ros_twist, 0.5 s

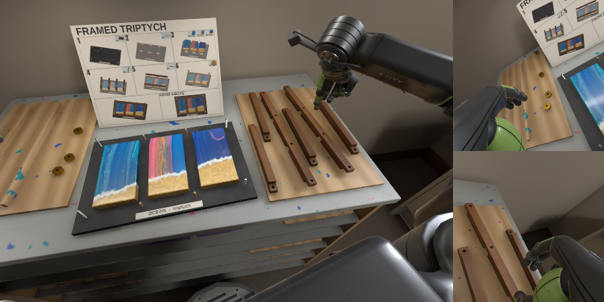R 440 -467 130, -1 1 -100, 38 -93 -2, 39, tips 15 22 124, 23 75 125, 6 77 125, -10 40 65, -21 39 59. L 442 265 213, 1 0 -100, -100 1 -1, 96, tips 15 15 122, 21 -108 123, 4 -109 124, -12 -110 120, -28 -107 100. Base. Head -23 50. Camera 93 -30 496, 59 -25 -77, -38 -92 0

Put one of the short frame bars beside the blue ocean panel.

right_twist: {linear: {x: -0.001, y: -0.178, z: -0.073}, angular: {x: -0.02, y: 0.01, z: -1.05}}
right_gripper: {position: 0.029}
right_thumb: {thumb_x: -0.001, thumb_y: 0.014, thumb_z: -0.002}
right_index: {index_x: 0.000, index_y: -0.010, index_z: 0.000}
right_middle: {middle_x: 0.000, middle_y: -0.007, middle_z: -0.001}
right_ring: {ring_x: 0.000, ring_y: 0.001, ring_z: -0.001}
right_little: {little_x: 0.001, little_y: 0.000, little_z: -0.001}
left_twist: {linear: {x: 0.000, y: -0.001, z: 0.000}, angular: {x: 0.00, y: 0.00, z: 0.00}}
left_gripper: {position: 0.096}
left_thumb: {thumb_x: 0.000, thumb_y: 0.000, thumb_z: 0.000}
left_index: {index_x: 0.000, index_y: 0.000, index_z: 0.000}
left_middle: {middle_x: 0.000, middle_y: 0.000, middle_z: 0.000}
left_ring: {ring_x: 0.000, ring_y: 0.000, ring_z: 0.000}
left_little: {little_x: 0.000, little_y: 0.000, little_z: 0.000}
cmd_vel: {linear: {x: 0.000, y: 0.000}, angular: {z: 0.000}}
head: {pan: 0.00, tilt: 0.00}
